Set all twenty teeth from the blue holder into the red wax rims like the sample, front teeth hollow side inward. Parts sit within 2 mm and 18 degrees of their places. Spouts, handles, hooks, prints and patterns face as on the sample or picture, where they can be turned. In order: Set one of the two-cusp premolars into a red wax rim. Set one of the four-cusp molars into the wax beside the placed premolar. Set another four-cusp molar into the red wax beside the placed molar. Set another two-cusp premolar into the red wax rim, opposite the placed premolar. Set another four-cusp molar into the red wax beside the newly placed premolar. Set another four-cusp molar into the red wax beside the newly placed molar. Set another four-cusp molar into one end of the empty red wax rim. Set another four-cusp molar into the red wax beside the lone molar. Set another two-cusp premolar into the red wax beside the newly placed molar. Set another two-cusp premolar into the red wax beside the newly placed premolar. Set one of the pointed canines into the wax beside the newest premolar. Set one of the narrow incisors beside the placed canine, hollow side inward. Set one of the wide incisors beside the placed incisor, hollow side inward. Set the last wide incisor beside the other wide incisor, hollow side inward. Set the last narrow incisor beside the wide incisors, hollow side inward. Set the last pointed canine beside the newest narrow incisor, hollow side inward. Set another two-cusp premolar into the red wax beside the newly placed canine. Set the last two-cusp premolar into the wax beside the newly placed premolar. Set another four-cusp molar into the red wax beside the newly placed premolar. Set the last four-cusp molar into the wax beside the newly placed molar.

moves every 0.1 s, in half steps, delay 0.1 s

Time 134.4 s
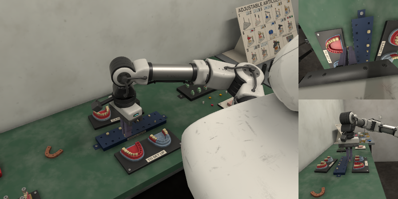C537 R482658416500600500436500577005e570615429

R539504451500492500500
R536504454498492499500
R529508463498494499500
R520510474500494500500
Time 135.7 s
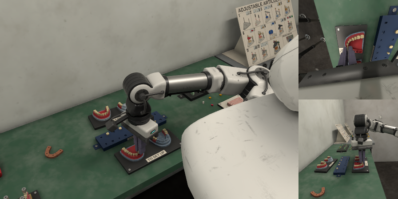C537 R492662404500600500430500572005e578617427

R500510500
R500518500
R500526500
R500524500
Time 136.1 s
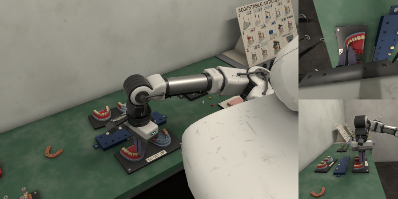C537 R492664404500600500430500572005e578618427

hold
hold
R500512500
R500504500498500499511
R500502500
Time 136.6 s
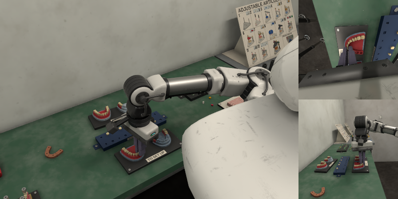C537 R492664404500600500430500572005e579618427

hold
hold
R500500500
hold
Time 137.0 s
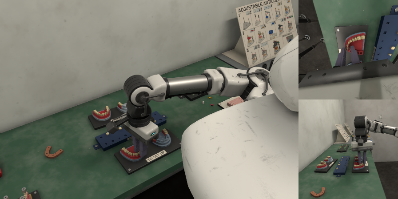C537 R492664404500600500430500572016e579618427

R500498500
R500490500
R499480502
R502474507500502500500
R506476514500506500500
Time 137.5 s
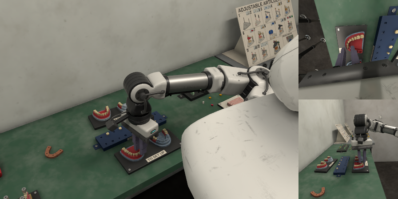C537 R491661404500600500430500572016e579617427

R510484530500508500500
R516492546500508500500
R521498564500506500500e534482485
R526498578500508500500e538478482
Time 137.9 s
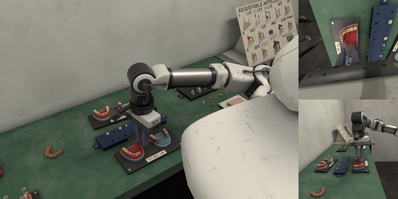C537 R494658411500600499434500575016e582616426

R526498584500508500500e535488485
R528500585500508500500e526504491
R528502583502506499500
R527506580502508499500
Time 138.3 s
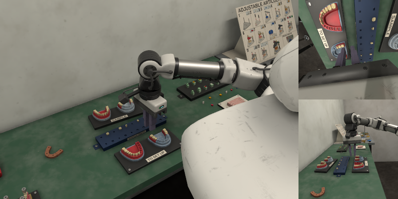C537 R500658429500600499438501579016e589614423

R523514571500508500500
R519520557500506500500
R512524539502506501500
R506524523502508501500
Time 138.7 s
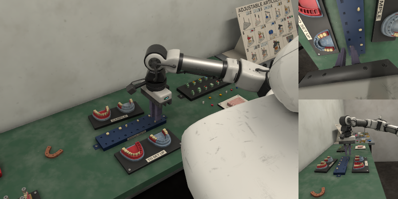C537 R504661442500600499442501582016e592616423

R503524511
R501522502
R501516498
R500510500
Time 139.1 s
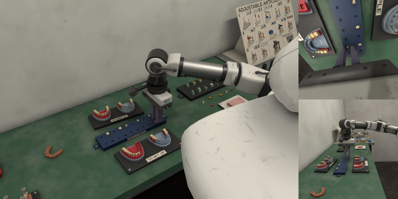C537 R505666444500600500445500583016e592618423

hold
hold
hold
R500500500500500500484
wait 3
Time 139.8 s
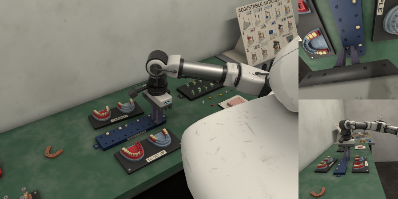C537 R505667444500600500445500583016e593619423

hold
hold
R501502498
hold
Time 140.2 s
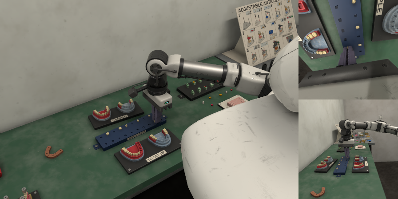C537 R505666445499600500445499583003e593619423

R501498498
R501490498
R500480494498494499500
R497466489498484499500
R492462477500476500500
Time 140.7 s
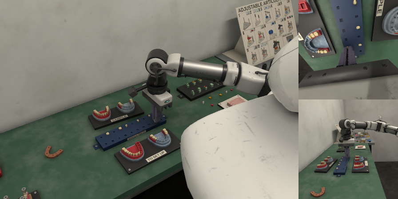C537 R505664444500600500442500582003e593618423

R488472463501474498500
R482478447500474500500
R477486433500474500500
R475494426500474500500
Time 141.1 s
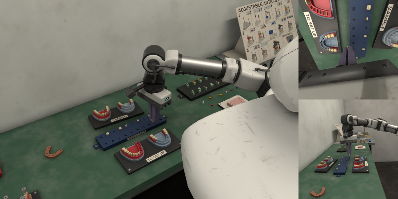C537 R502658435500600500428500570003e591615423

R474498424500474500500
R474500424498474499500
R474502424498474499500
R477504429498474499500
